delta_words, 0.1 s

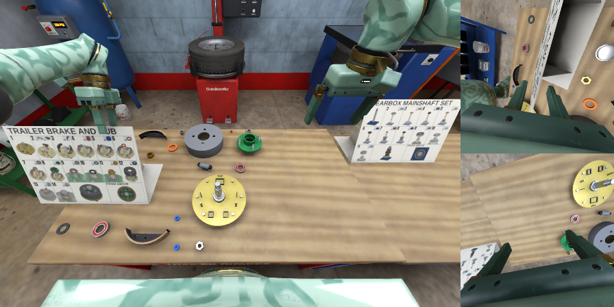R 260 243 320, 0 100 0, -100 0 0, 110. L -393 329 381, -1 86 -50, 0 50 86, 40. Base. Head 0 50. Camera 588, 0 77 64, 100 0 0

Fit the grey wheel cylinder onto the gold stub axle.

R right 0 tipaway 0 L right 1 up 20 away 11 tipaway 0 B500500500
